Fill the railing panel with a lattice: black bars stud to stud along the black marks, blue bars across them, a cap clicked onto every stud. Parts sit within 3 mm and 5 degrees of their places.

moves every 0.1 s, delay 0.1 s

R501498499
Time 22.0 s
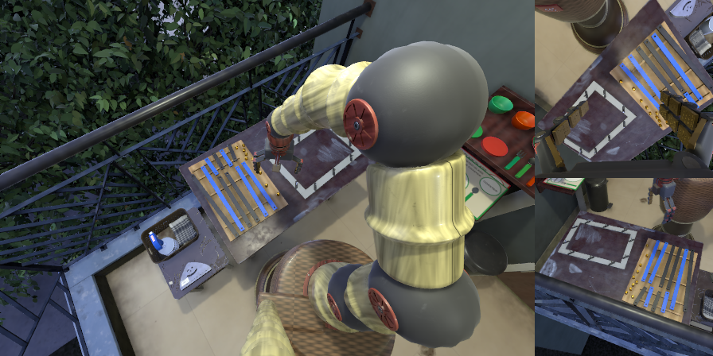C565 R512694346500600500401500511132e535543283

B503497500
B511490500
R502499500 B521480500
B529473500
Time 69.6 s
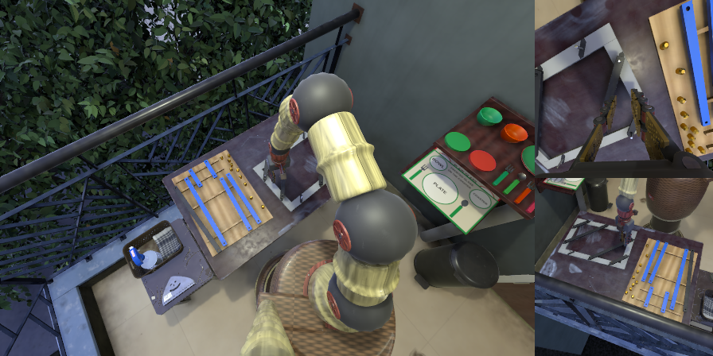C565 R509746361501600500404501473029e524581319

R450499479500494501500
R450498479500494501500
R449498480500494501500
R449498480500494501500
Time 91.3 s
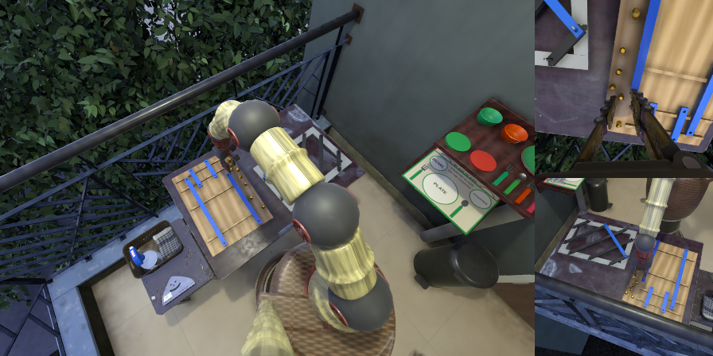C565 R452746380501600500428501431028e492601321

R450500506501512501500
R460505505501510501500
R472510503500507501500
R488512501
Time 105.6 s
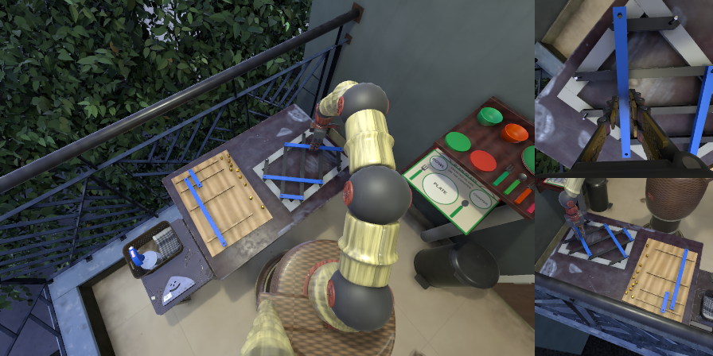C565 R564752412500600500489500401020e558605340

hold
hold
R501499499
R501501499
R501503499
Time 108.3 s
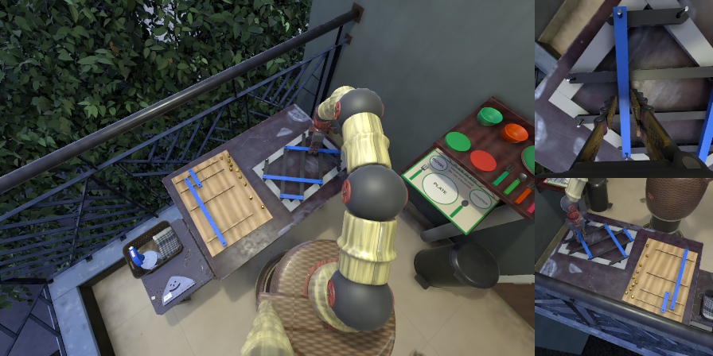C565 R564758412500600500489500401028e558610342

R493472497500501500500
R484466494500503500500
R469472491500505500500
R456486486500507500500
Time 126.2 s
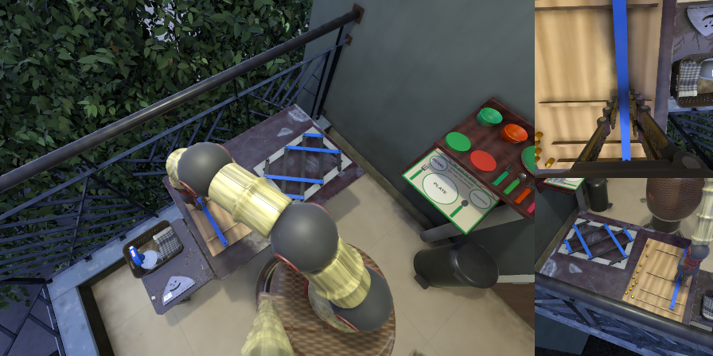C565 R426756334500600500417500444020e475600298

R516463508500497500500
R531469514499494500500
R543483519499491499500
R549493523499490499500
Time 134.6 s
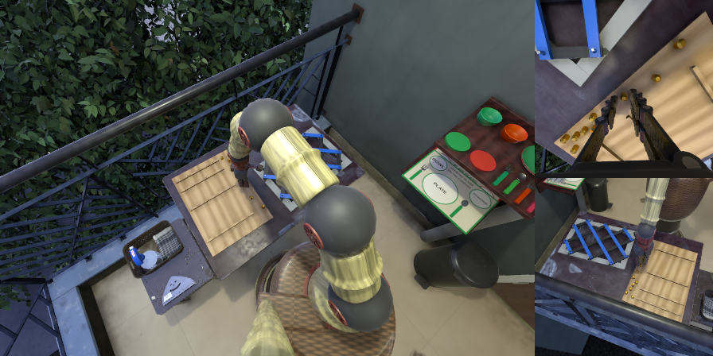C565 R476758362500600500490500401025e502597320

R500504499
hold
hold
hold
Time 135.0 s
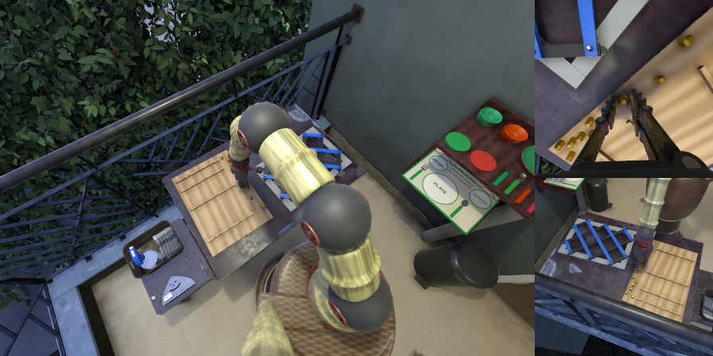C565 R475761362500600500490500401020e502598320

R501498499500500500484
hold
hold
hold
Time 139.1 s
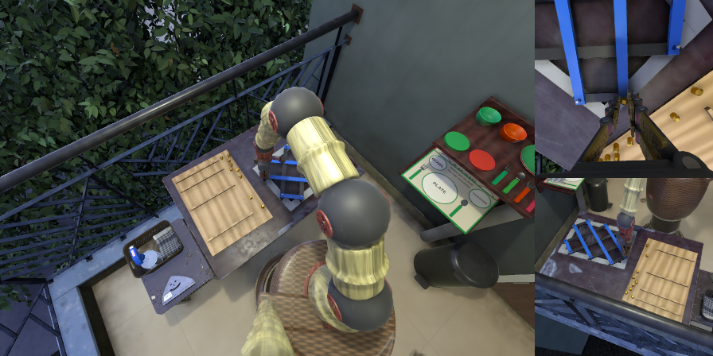C565 R500756373500600500490500401014e518594327

R500496499
hold
hold
hold
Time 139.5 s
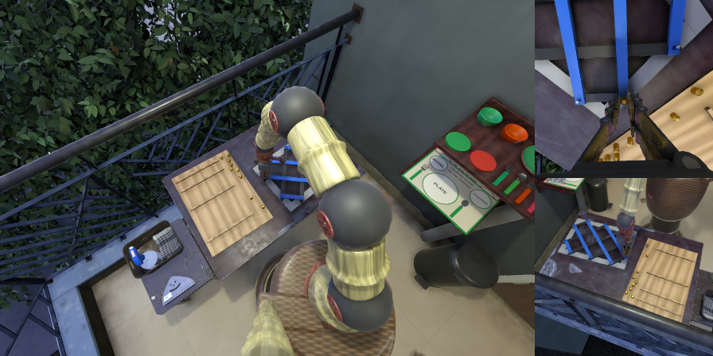C565 R500756371500600500490500401014e518593325

hold
hold
R500496499500500500510
R500496499500500500509
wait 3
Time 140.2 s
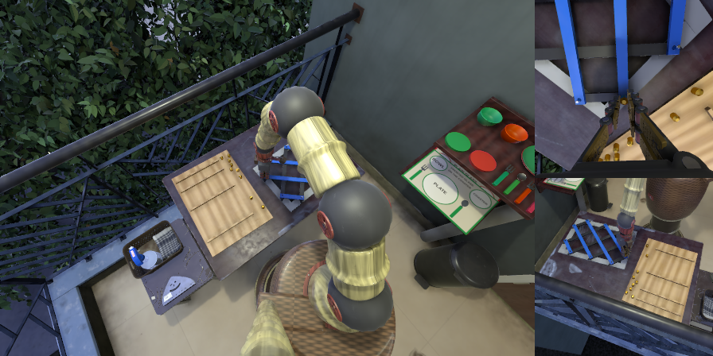C565 R500756371500600500490500401016e518593325

hold
hold
hold
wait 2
R501492499
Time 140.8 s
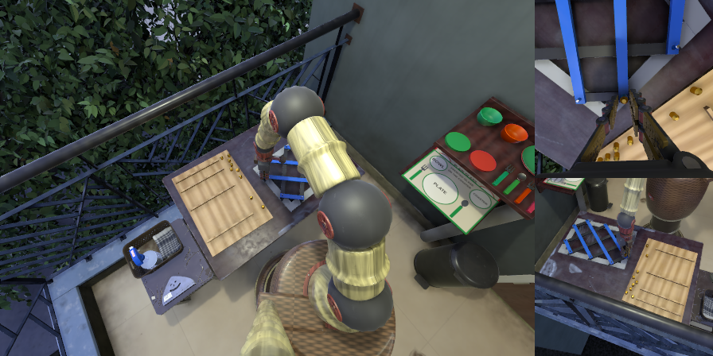C565 R500756372500600500490500401023e518593325

R499485499
R488477500
R475474499500500500503
R462481500
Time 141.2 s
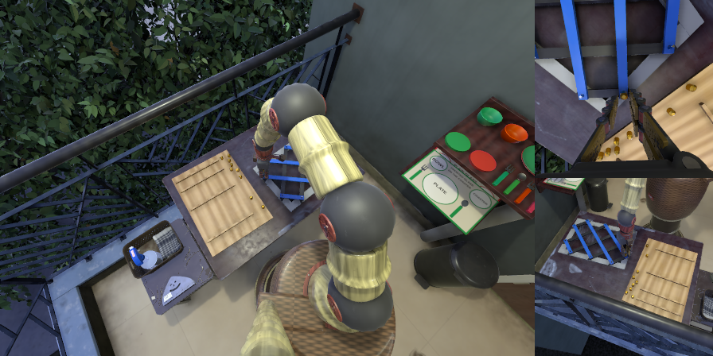C565 R496749372500600500490500401023e516588322

R453491500
R451499500
R455502500
R467506500
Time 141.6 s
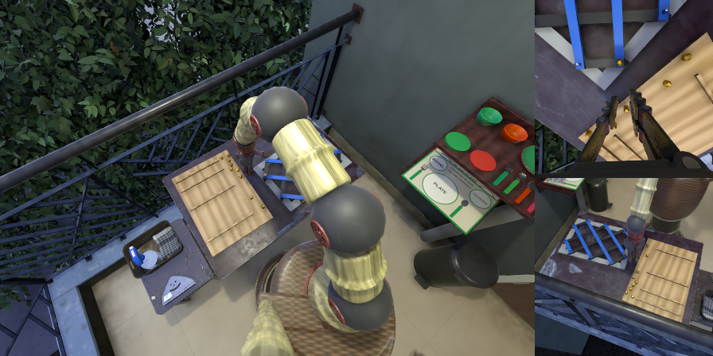C565 R477746372501600500490500401026e505591320

R479511499
R490512499
R498509499
R501504499
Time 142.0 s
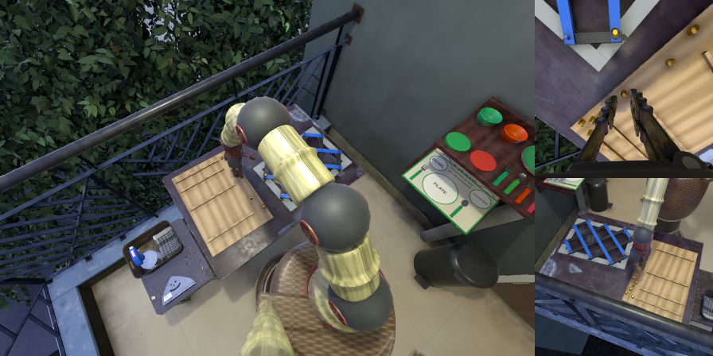C565 R469751372501600500490500401026e501596320

hold
hold
hold
R501504499
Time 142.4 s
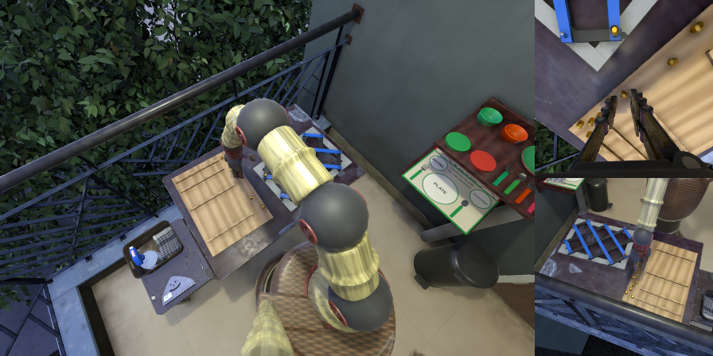C565 R469752372500600500490500401026e501596321

R501511499
R502517499
R501517499500500500490
R501511499
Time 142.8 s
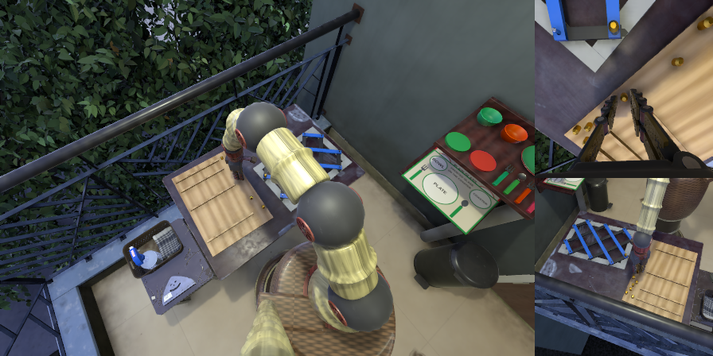C565 R469759372501600500490500401026e500602322

R500504499
hold
R501498499
hold
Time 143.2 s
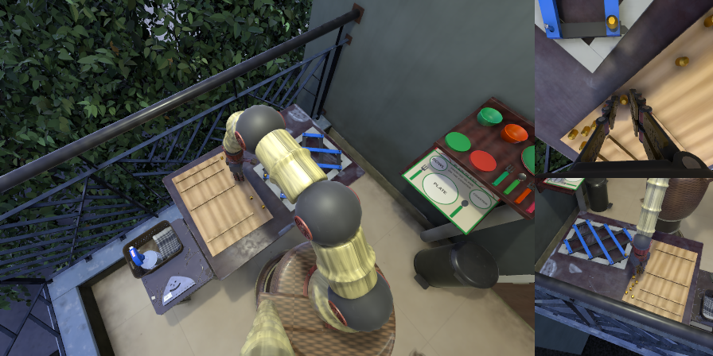C565 R469761372501600500490500401017e500603323

R501498499500500501483
hold
hold
hold
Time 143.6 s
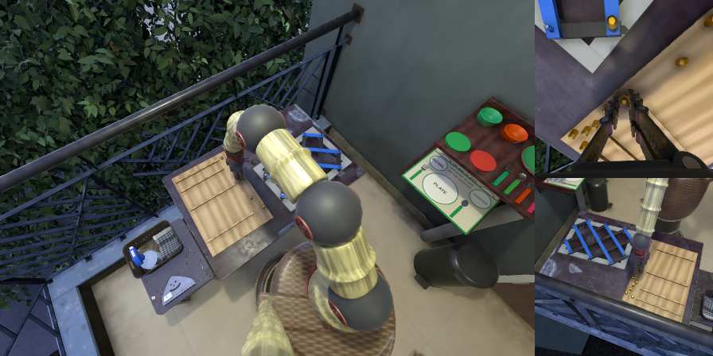C565 R469760372500600500490500401015e500603323

hold
hold
hold
hold
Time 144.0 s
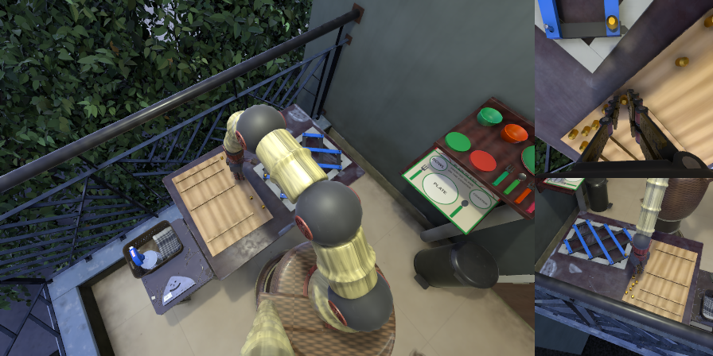C565 R469761372500600500490500401014e500603323

hold
hold
R501491500
R502482500
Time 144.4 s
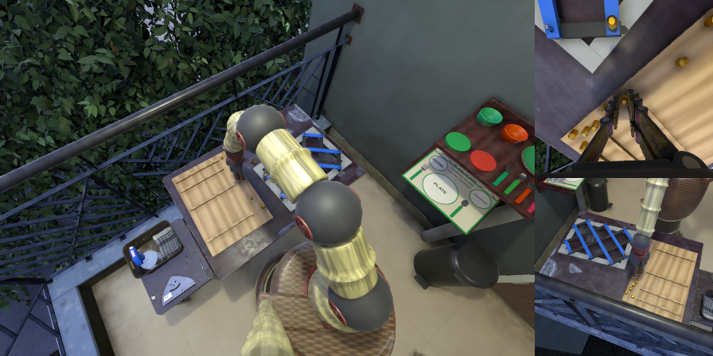C565 R469760372500600500490500401014e500602322

R506468503
R514462507
R527469518
R540484526
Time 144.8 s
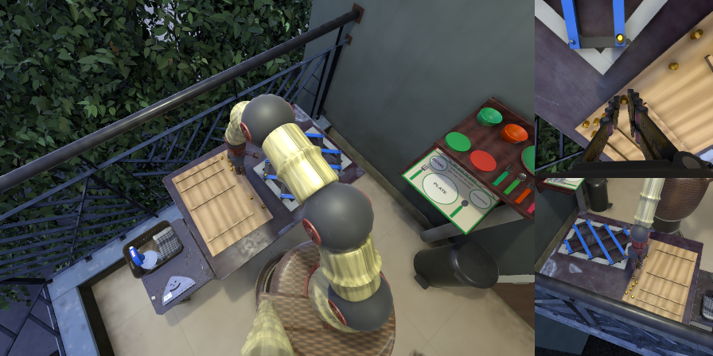C565 R475747377500600500490500401014e506592322

R546495532
R547498532
R544500529
R539501525
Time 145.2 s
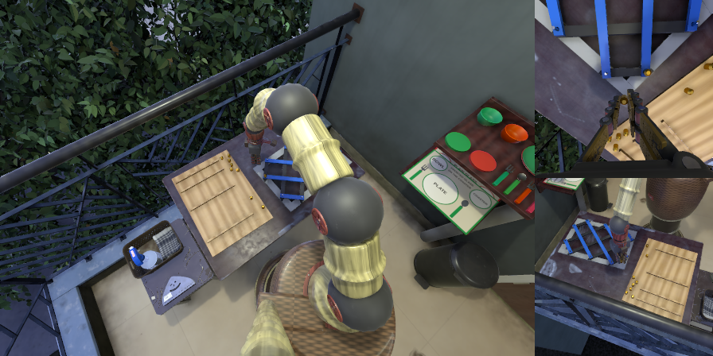C565 R494746390499600499490499401014e518594328

R529506517
R517509510
R507510504
R502508501
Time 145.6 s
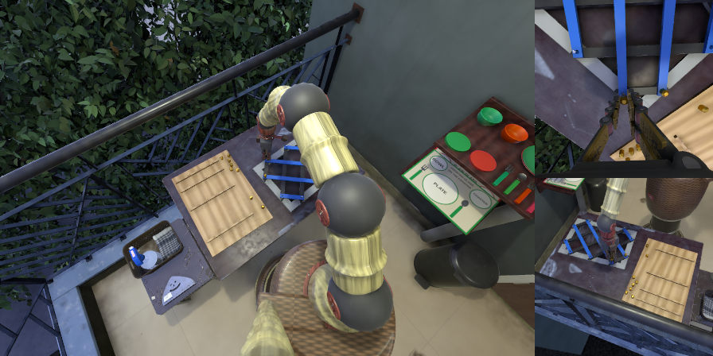C565 R502750395499600499490499401014e522598332

R501504499
hold
hold
hold
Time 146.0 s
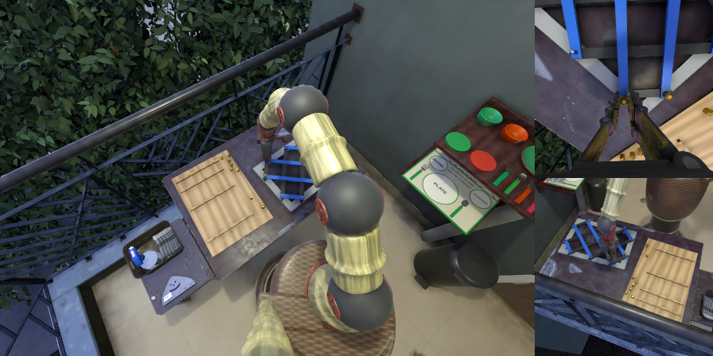C565 R503752395500600500490500401014e523599333

R500501499
R500503499
R501504498
R501503499
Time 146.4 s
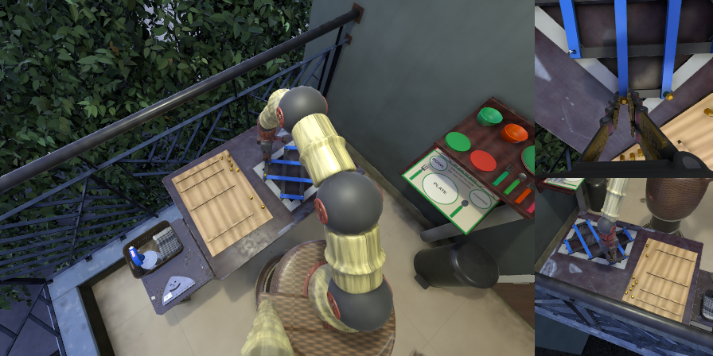C565 R503753395500600500490500401014e522601333

hold
R500499499
hold
hold
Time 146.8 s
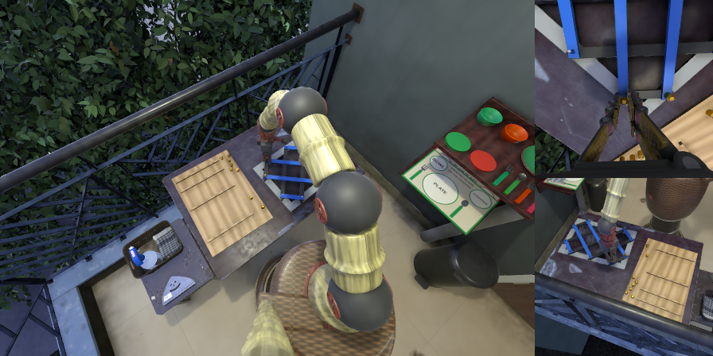C565 R503754395500600500490500401014e522601333

R501498499
hold
R501499499
R501503499
R501506499
R500508499
R500509499
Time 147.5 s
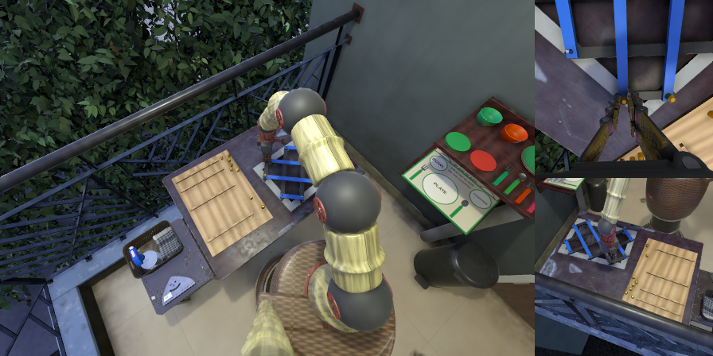C565 R503756395500600499490499401014e522603334

hold
hold
R501504499
R501500499
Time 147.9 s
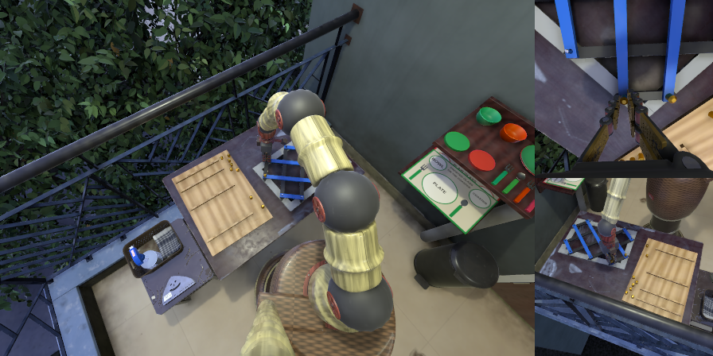C565 R502756396500600499490499401014e521604336

R501497499
R500496499
hold
hold
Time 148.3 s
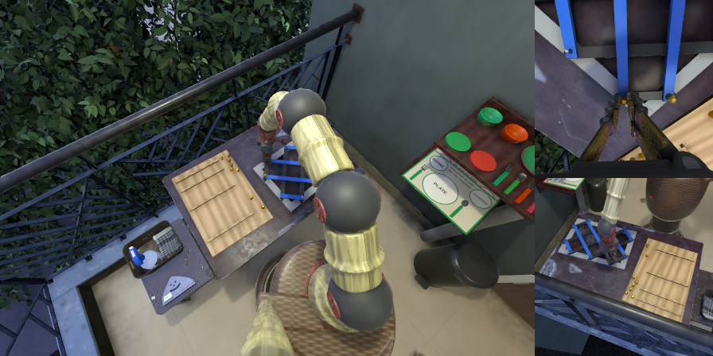C565 R503756395500600499490499401014e522603334

hold
R500496499500500500500
hold
hold
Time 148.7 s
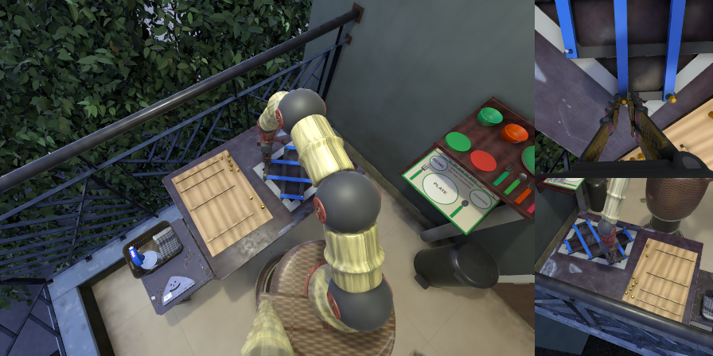C565 R503756395500600499490499400014e522603334

R500496499500500500510
R500496499500500500509
hold
hold
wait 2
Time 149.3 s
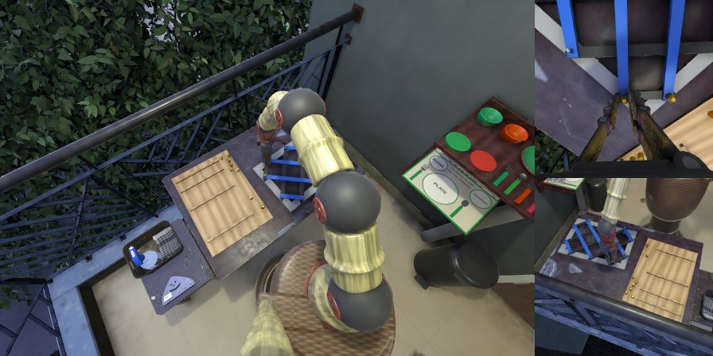C565 R502755395500600500490500400023e522602334

hold
hold
hold
R501491498
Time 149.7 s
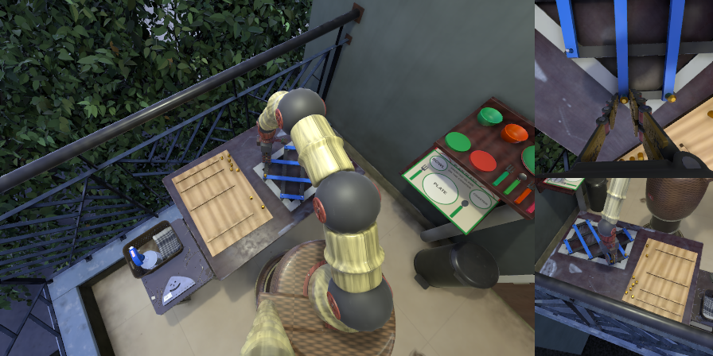C565 R503756395500600499490499400023e522603334

R500484496
R496477487
R492475475500500500503
R487481463
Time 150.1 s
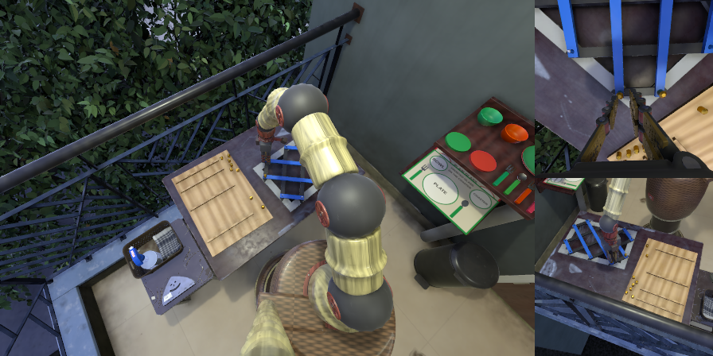C565 R501747390500600500490500400023e521594329

R483491453
R482498450
R482499451
R482499451
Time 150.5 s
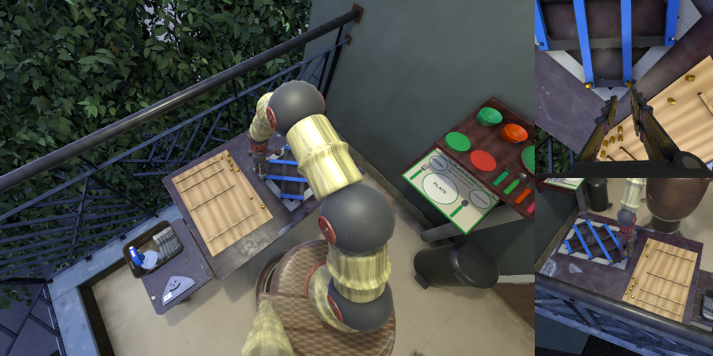C565 R493746370500600500490500400026e515586320

R482498451
R483499452
R485501456
R489507466
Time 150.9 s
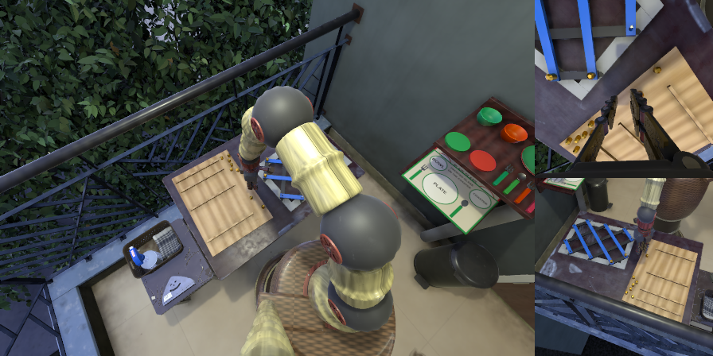C565 R485746350501600500490500400026e508582312

R493512477
R497513489
R499510497
R500505499
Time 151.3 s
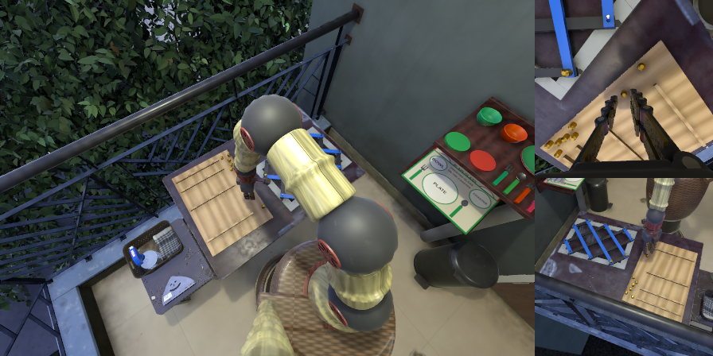C565 R483752344501600500490500400026e505585311

hold
hold
hold
R501504499
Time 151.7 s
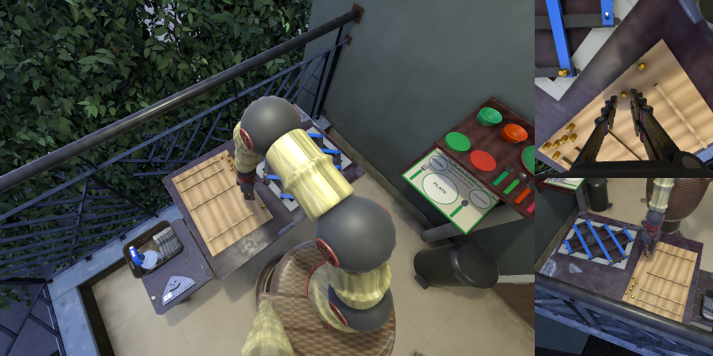C565 R483752344500600500490500400026e505585311

R501511499
R501517499
R501517500500500500490
R501511499
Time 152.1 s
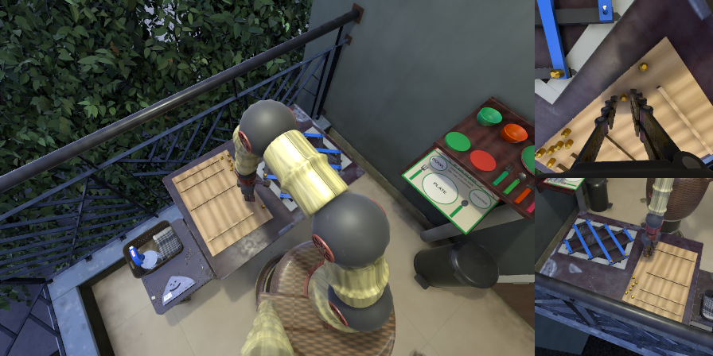C565 R483759344501600499490499400026e503591314

R501504499
R500499499501500501500
hold
hold
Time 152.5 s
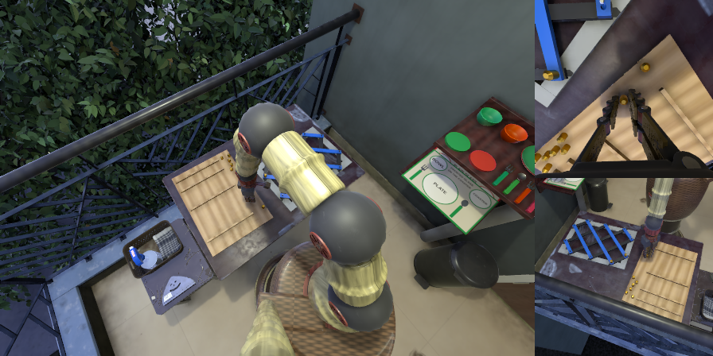C565 R483761344500600500490500400016e503592314

R501498500500500500484
hold
hold
hold
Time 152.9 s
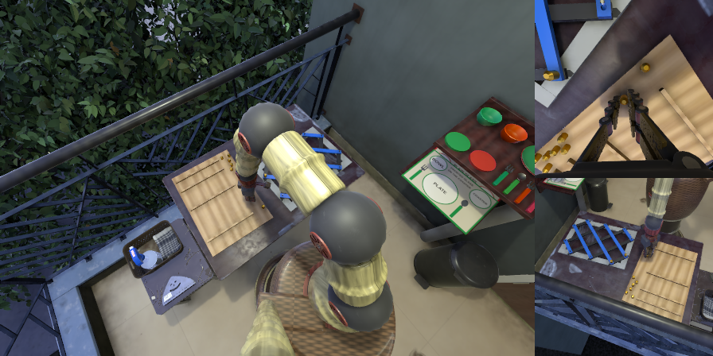C565 R483761344500600499490500400015e503592314

hold
hold
hold
hold
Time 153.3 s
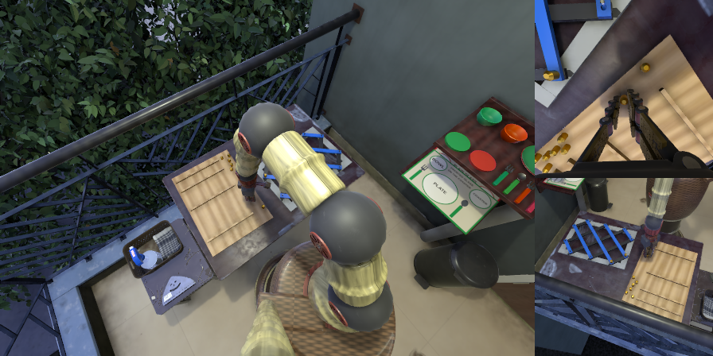C565 R483761344500600500490500400014e503592314

R500491499
R501483499
R506470500
R515463499
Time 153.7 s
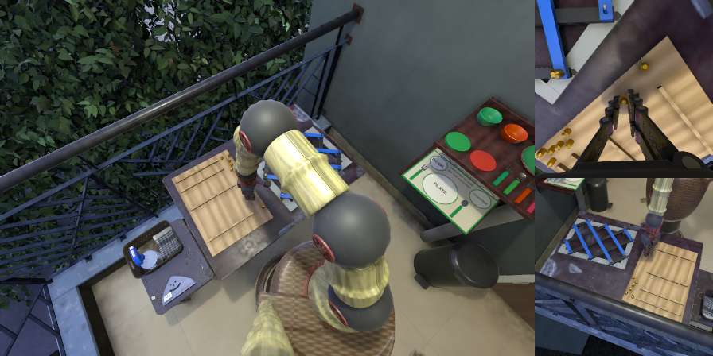C565 R485754344500600500490500400014e505587312

R530470501
R546483502
R554494503
R555498503
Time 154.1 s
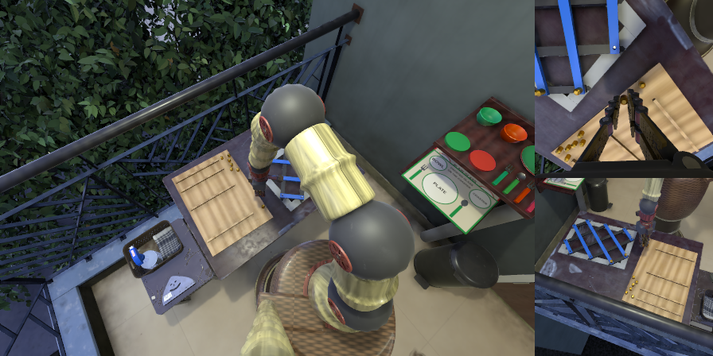C565 R501746345499600500490499400014e518578312

R551501502
R545502501
R532507500
R518511500
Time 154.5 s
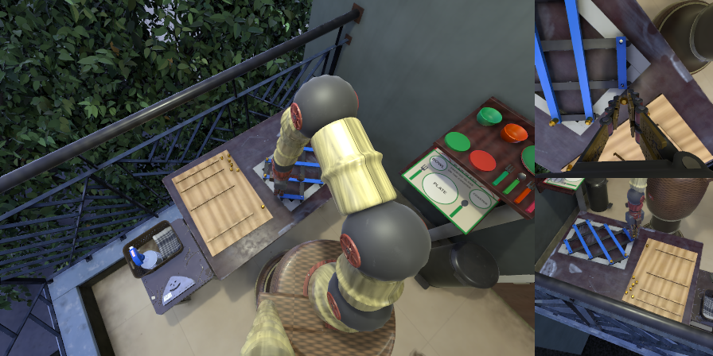C565 R519747346499600499490499401014e529578315

R507511500
R502508500
R501504499
R502501498
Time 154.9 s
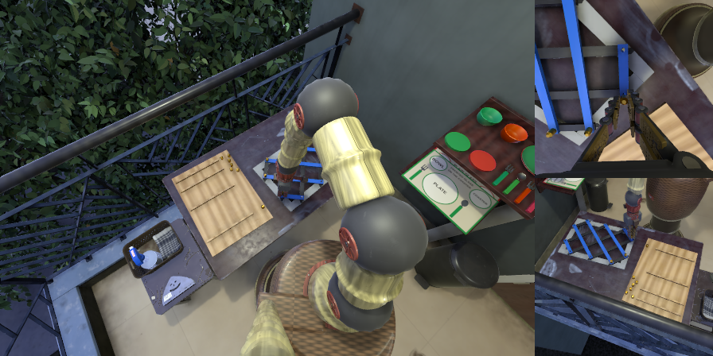C565 R521752346500600499490499400014e529582318

hold
R501498499
hold
R500501499
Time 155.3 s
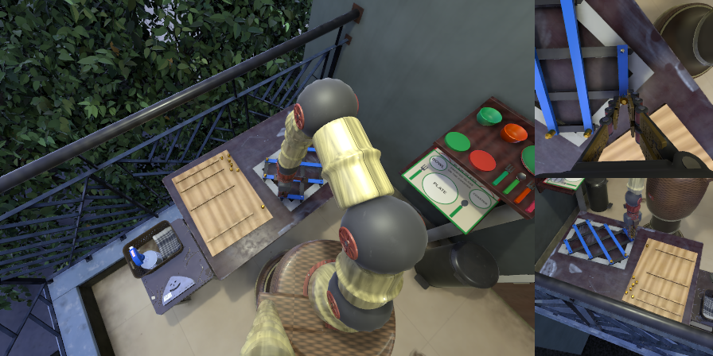C565 R521752346500600500490500400014e529582318

R500504499
R501505499
R501503499
hold
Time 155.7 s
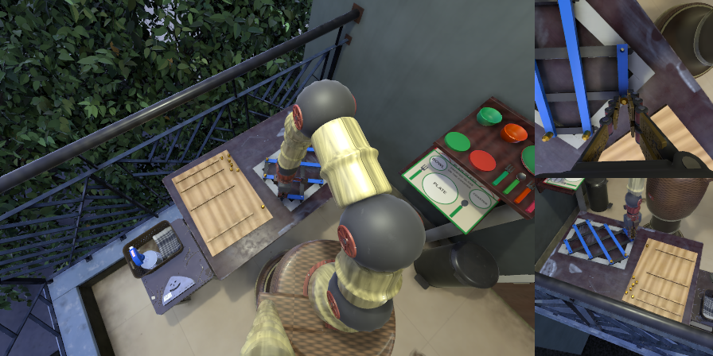C565 R521754346500600499490499400014e529584319

R500500499
hold
hold
R501498500
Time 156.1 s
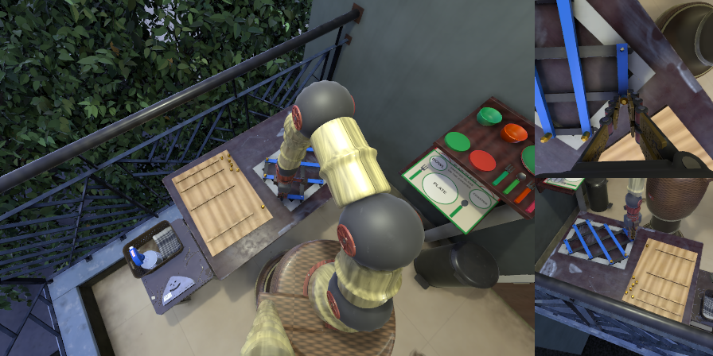C565 R521754346500600499490499400014e529584319

hold
hold
R500502499
R500507499
